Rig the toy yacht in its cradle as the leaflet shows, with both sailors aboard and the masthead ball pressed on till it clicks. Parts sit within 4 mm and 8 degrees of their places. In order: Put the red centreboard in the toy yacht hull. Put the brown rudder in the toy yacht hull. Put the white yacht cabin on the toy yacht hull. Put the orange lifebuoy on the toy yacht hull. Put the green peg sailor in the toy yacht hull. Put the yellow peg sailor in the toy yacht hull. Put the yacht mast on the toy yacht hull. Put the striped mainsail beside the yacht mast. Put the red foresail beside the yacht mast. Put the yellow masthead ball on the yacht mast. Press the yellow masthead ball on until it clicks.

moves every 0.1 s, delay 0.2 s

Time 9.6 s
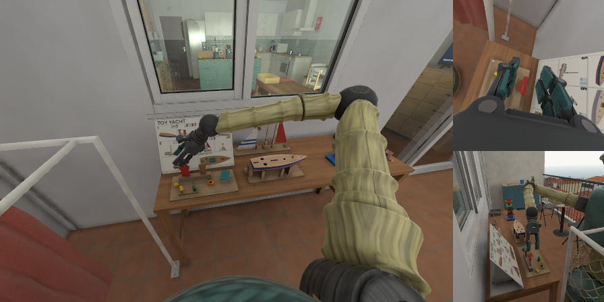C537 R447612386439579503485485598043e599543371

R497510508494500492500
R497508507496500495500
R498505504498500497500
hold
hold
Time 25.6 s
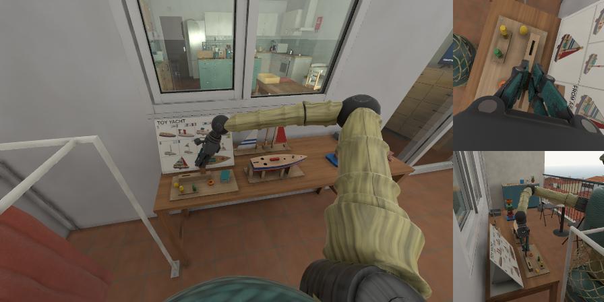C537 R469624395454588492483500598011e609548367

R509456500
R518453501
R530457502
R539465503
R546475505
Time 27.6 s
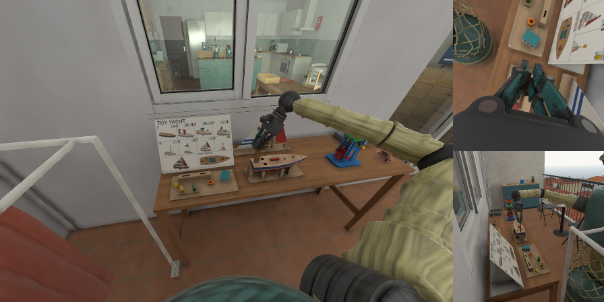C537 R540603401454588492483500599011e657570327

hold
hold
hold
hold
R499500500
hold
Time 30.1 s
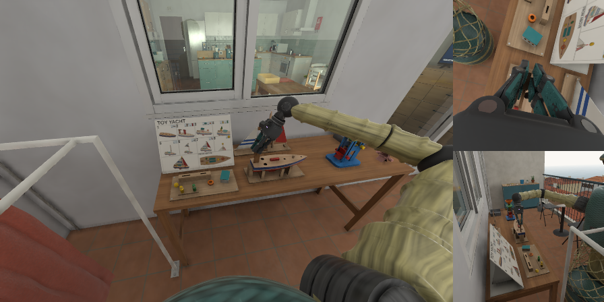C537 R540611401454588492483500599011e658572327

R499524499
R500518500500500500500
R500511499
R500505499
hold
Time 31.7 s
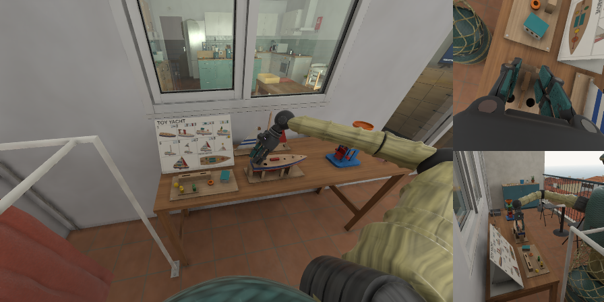C537 R540622401453588491483501599036e658573326

R486485497500502500524
R471491495500505500500
R459498492500508501524
R452506490500509501500e484488521
R450513489500510502514
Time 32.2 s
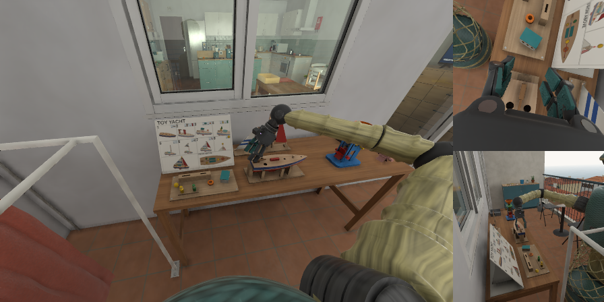C537 R528617399453588495490501600072e654568331

R451519490500510502500
R454522491501510502500
R462527492501509502500
R471530494500508502500
R484527496500506502500
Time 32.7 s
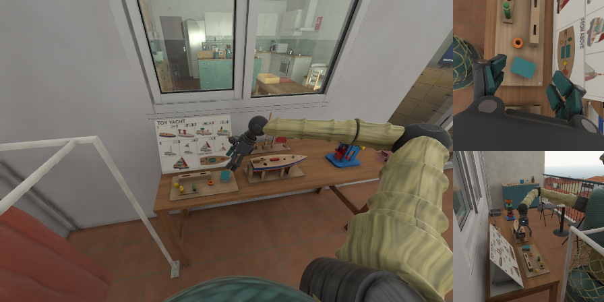C537 R502630394451587505510500600086e642562345

R493520498
R498510499
hold
hold
hold
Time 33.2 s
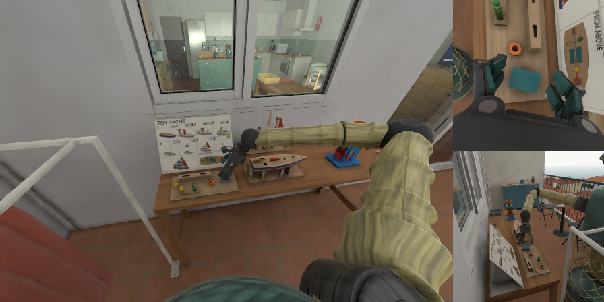C537 R499637393450586507513500599086e639562348

hold
R499504500500500500495
R499509499500500500491
R499513499
R499513500
R499512500
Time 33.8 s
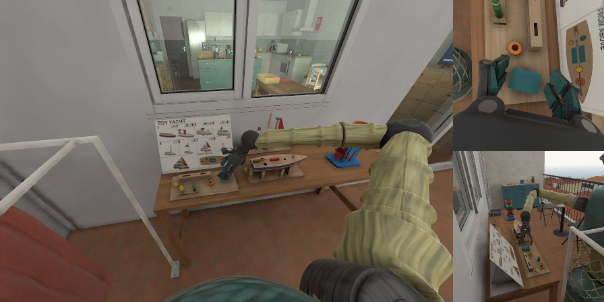C537 R498641393450586507513500599077e638562349

R500509499
R500505499
R500501500
hold
R500499500500500499460
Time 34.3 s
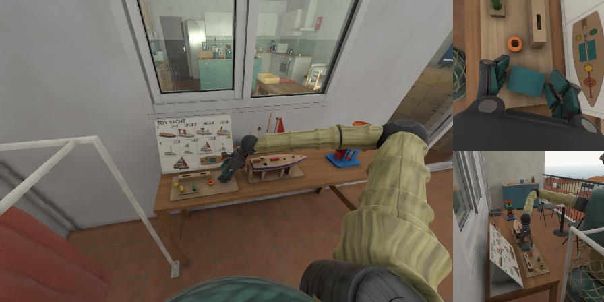C537 R498645393450586507513500599077e637563350

R500500499500500499460
R500500499500500500460
R500500500500500500490
R499500500500500500490
R499500500500500500490
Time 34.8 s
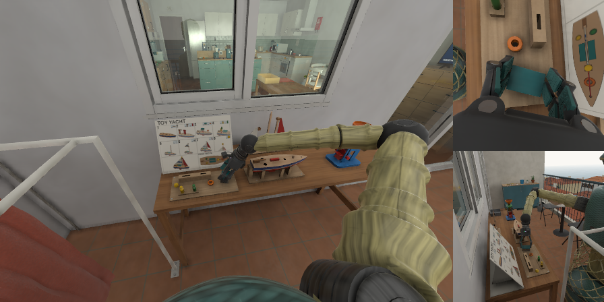C537 R499644393450586507513500599065e637563350

hold
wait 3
R500491499500501500500
R501481500500502500500
R504469501500507500500
R508462502500513500500
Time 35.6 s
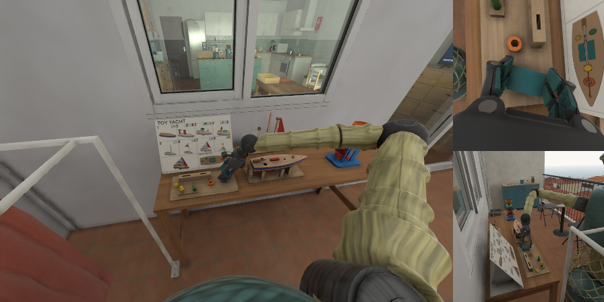C537 R499642393450586507514500599065e638562349

R515460503500517500500
R521464504500518500500
R526469505500518499500
R531473507500519499500
R534477507500519500500
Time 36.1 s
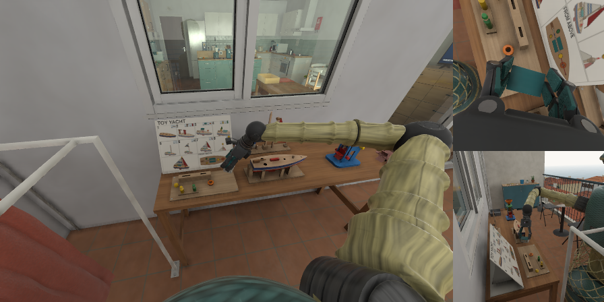C537 R508621395455586522544500590065e647562339

R537481508500519500500
R538484509500519499500
R539487509500519499500
R540490508500519499500
R541492508501518499500
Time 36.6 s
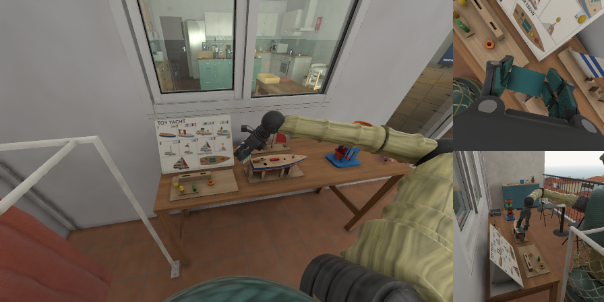C537 R527611399464586535570500571065e658570326

R542495509500519499500
R542497509500519499500
R541501508500519499500
R541504508500519499500
R537509508500517499500
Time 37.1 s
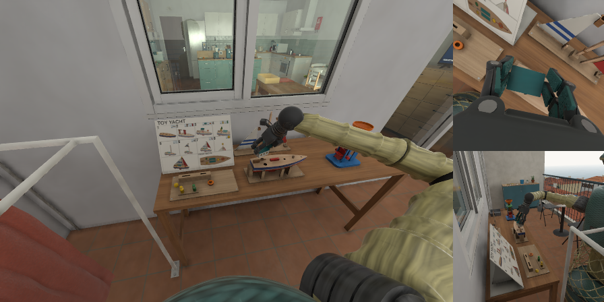C537 R550608404479586546590500543065e664582315

R531514507500515499500
R520517504500510499500
R510516502500505499500
R503510500
hold
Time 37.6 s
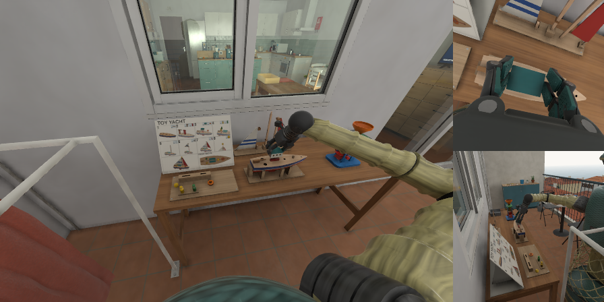C537 R566615407492586550598499518065e667588309

hold
hold
R499501500
R499503499
R499505499
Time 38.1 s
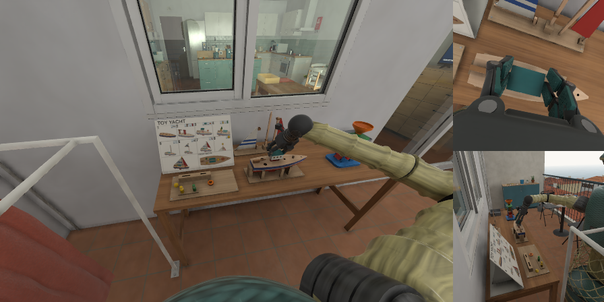C537 R566617407492586550598499517065e667588308

R500505499
R500505499
R499505499
R499505499
R500505499
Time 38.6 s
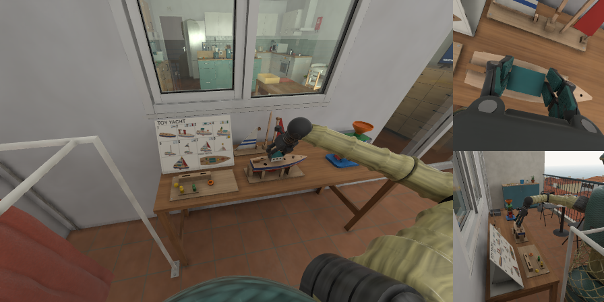C537 R566619407492586550598499517065e667589308

R500505499
R499505500
R499504500
hold
R499499499
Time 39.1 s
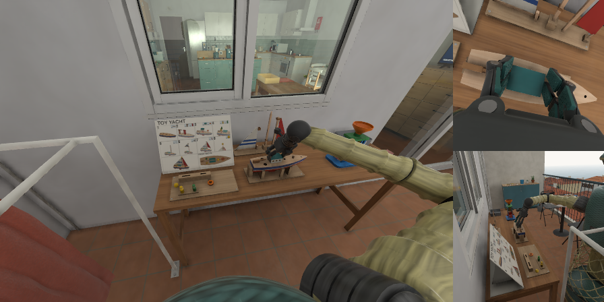C537 R566622407492586550598499517065e667589307

hold
hold
hold
R500500500
hold
R500499500500501500511
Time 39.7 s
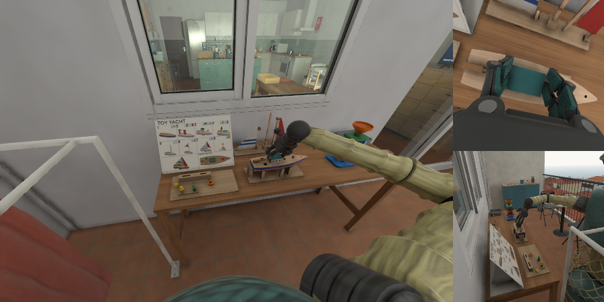C537 R566622407492586550598499518065e667589307

hold
hold
hold
hold
hold
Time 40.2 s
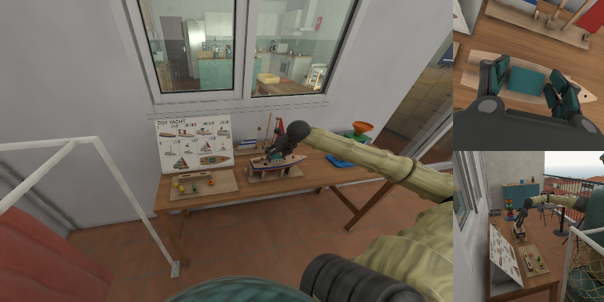C537 R566622407493586550599499517076e667589308

R499491499
R498483499501500500497
R493479498
R486479496500499500495
R471484493501498500500
R459491489502498501496
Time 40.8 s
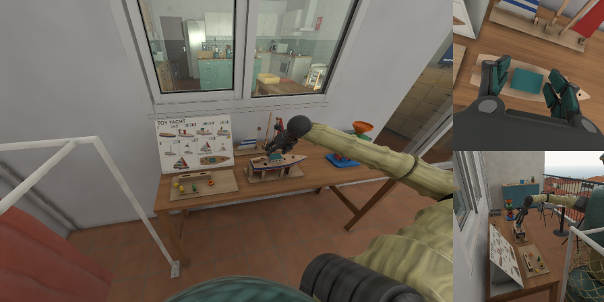C537 R563614406492586550598499517070e666587310

R452498488503497501500
R450503487503497501496
R449507487503497501500
R449508487503496501496
R450510486503496501500
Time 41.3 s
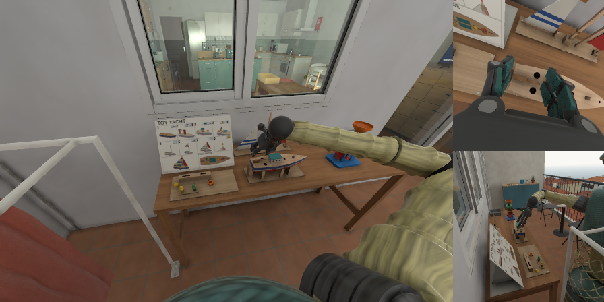C537 R535614399489583555597499522060e658571326

R451512486503497502497
R450513487503497502500
R450514488503496501500e460476538
R451516488502496501500e455482538
R452518487502497502500
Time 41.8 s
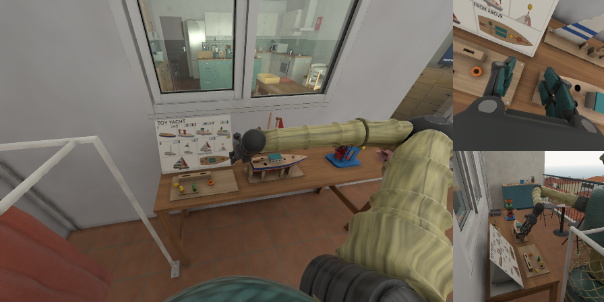C537 R511620393484579559596499527056e639554347

R454520488503497502500
R455522488503497501500
R461524490503497501500
R469525492502497501500
R481522495501498501500
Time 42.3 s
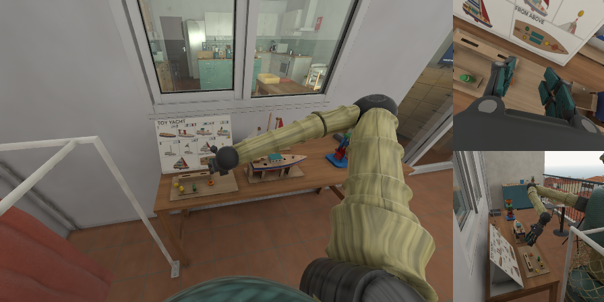C537 R487632387480576562595499532056e611548366

R491517498
R497509499
hold
hold
hold
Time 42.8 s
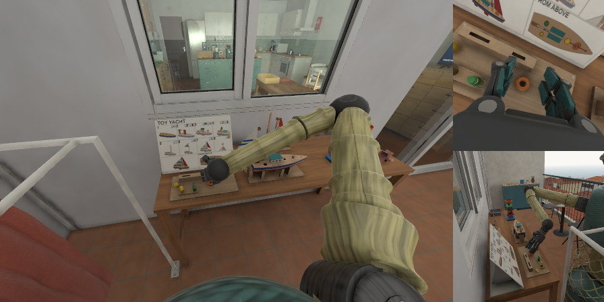C537 R481640386478575562594499534056e603550371

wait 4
R500504500501500500494
R499509500501500500488
R498512500
R498513500
R499512500
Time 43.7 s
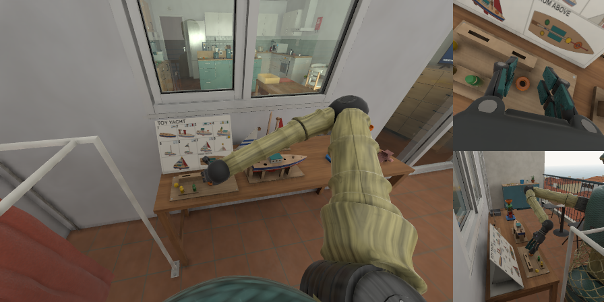C537 R481642386478575563594499534044e602552372

R500509500
R500505500
hold
hold
R499499499500500500460
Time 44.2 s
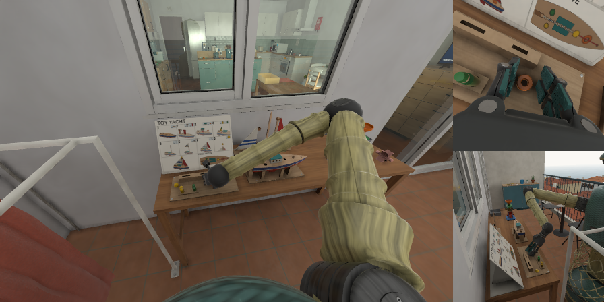C537 R481647386478575563594499534044e601554373

R499499500500500500460
R500500500500500500460
R500500500500500500470
hold
hold
